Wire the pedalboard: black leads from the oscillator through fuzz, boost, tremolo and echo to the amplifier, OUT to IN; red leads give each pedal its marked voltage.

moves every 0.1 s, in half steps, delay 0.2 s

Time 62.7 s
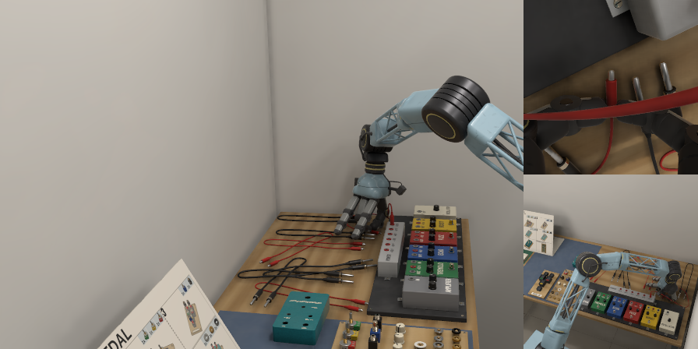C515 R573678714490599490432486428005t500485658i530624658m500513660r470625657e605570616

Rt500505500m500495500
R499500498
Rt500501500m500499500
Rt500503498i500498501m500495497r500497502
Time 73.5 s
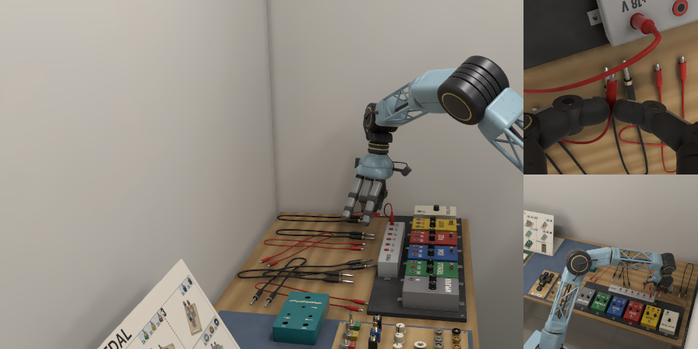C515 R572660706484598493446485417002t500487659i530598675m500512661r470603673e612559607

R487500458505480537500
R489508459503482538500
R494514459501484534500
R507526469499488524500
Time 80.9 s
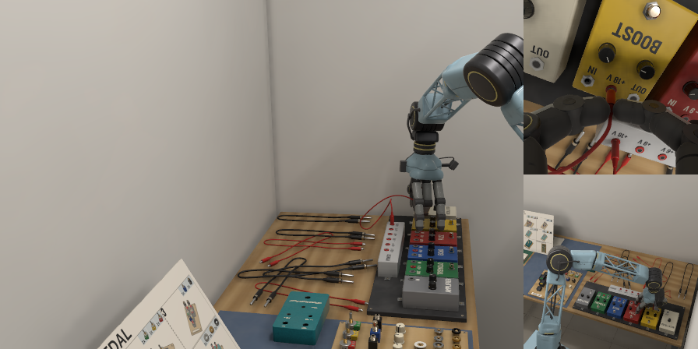C515 R605660697493600501508501400002t500487659i530594676m500512661r470596676e620546590

R499518498
R499520498
R499522498
hold
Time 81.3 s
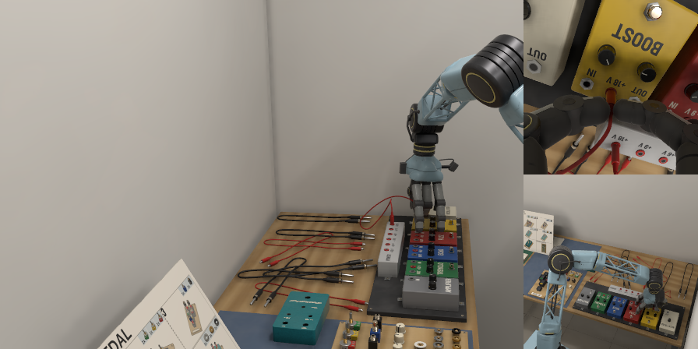C515 R605661697493600500508501400002t500487659i530594676m500512661r470595676e620547591

hold
R499512498t500521485i500501500m500467476r500501499
R499504498t500514490i500510495m500477484r500510495
R499502498t500502496i500517491m500493495r500519489
R499498498t500495499i500525484m500503499r500521487
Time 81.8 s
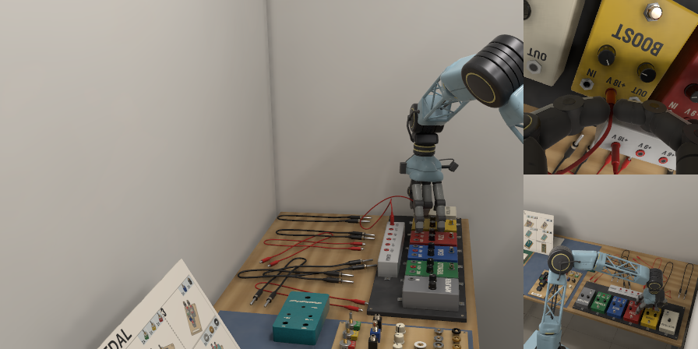C515 R605661697494600500508501400002t500487659i530595676m500512661r470595676e620547591

R500486500t500495499m500505499r500518488
R498470501t500495499i500514489m500506500r500514489
R500452500t500497500m500503500
R496438500t500499500m500501500
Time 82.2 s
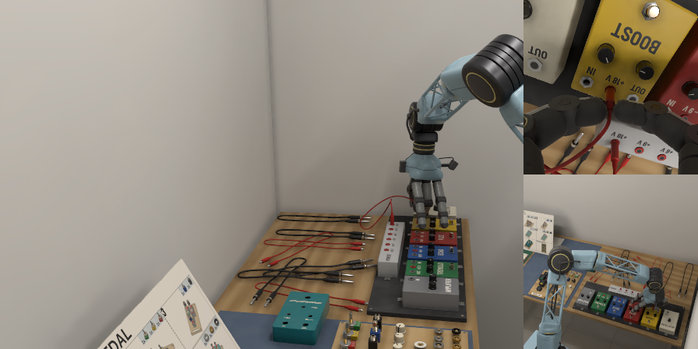C515 R605659696494600500508500400008t500483658i530619661m500514660r470619662e620547590

R473438492499504498500
R446450485498508496500
R422478478497508497500
R410502477497510497500
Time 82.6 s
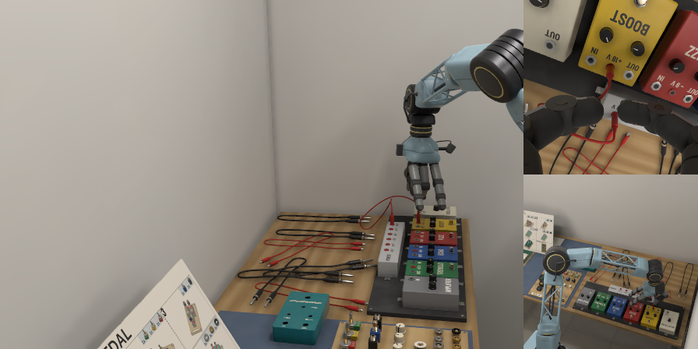C515 R601646695494600500506500400012t500481658i530624657m500516660r470625657e623544587

R405514475497512497500
R404514473497512497500
R407512474497512497500
R407514474497510497500
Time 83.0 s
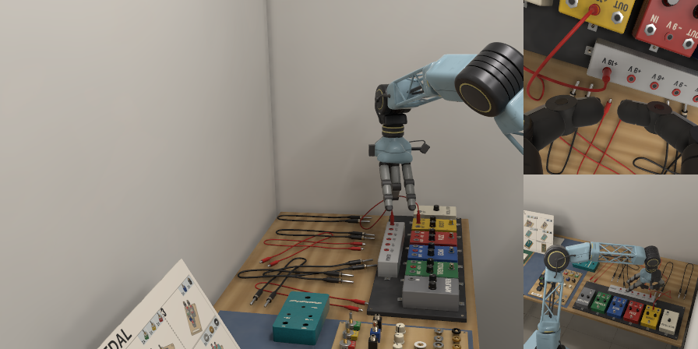C515 R581646690497600498498498400012t500481658i530624657m500516660r470625657e615550584

R407522474497510497500
R415534477497510499500t500502500m500498500
R439560484498508501500t500501500m500499500
R468580490500504500500t500503499i500497503m500496498r500496503
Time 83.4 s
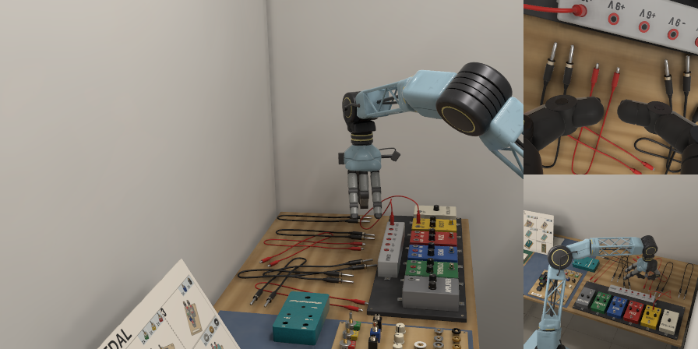C515 R561650685500600496489496401012t500481658i530624657m500516660r470625657e605559582

R488586496t500503500i500501500m500498500r500500501
R497578499t500501499i500500501m500498499r500500501
R503562501t500500501i500501499m500500501r500502498
R502544499t500500499m500499500
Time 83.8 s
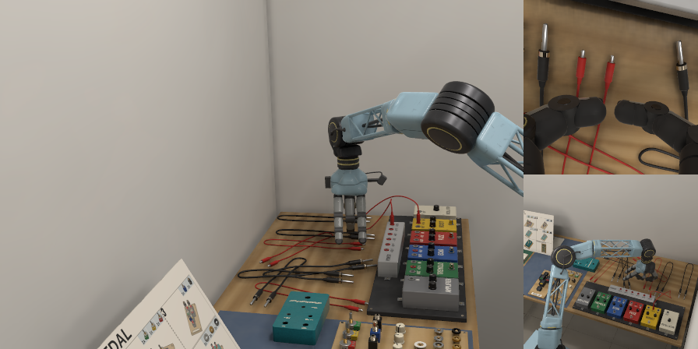C515 R554666683501600495487495401006t500484658i530624657m500514659r470623658e597568582

R502522499t500502499i500497503m500497499r500497502
Rt500501500i500501499m500500501r500503497
Rt500502500i500498502m500498499r500504497
Rt500500501i500502498m500501501r500508492
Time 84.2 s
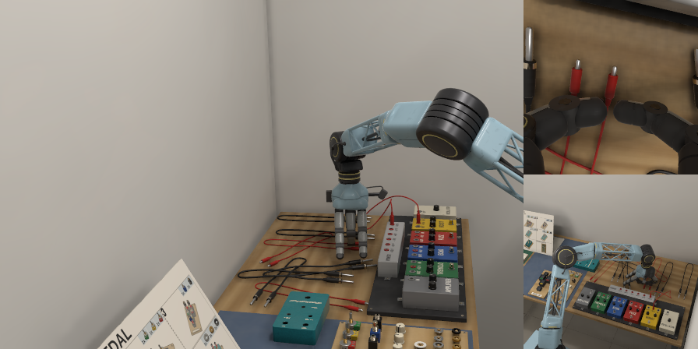C515 R555674683500600495487495401004t500485657i530623658m500512659r470619662e594572583

R500500500r500505496
R500504500r500503497
R502510499499500503500i500503497
R502512499
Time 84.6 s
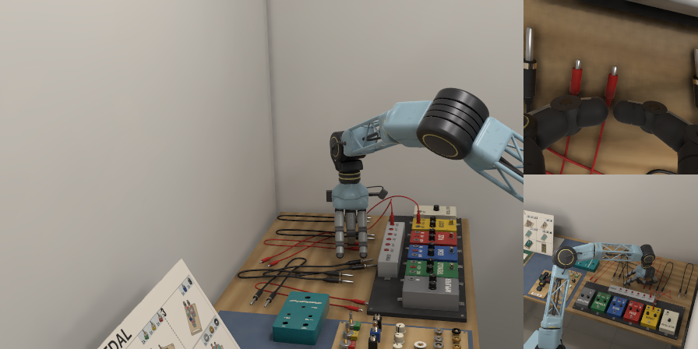C515 R555674683500600495487495401004t500485658i530623659m500512660r470625657e594571583

R502510499
R502510499
R502512499
R500512500
